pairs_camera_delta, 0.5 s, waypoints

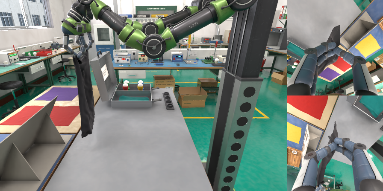R -340 -278 1013, 0 92 38, 85 -20 48, 0, tips 0 -4 140, 12 7 144, -12 6 143. L -300 -182 775, 0 92 39, -82 22 -53, 0, tips 0 4 141, 12 -6 144, -12 -7 145. Base. Camera 634, -1 -92 -39

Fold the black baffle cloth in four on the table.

R: position x=+41 y=+23 z=+18 rotation rx=+0.0 ry=-0.4 rz=-0.2 thumb thumb_x=+0 thumb_y=+17 thumb_z=-10 index index_x=+0 index_y=-16 index_z=-8 middle middle_x=+0 middle_y=-14 middle_z=-7 | L: position x=+42 y=+24 z=+14 thumb thumb_x=+0 thumb_y=-18 thumb_z=-11 index index_x=+0 index_y=+16 index_z=-8 middle middle_x=+0 middle_y=+17 middle_z=-8 | base forward=+0 left=+0 turn_left=+0.0
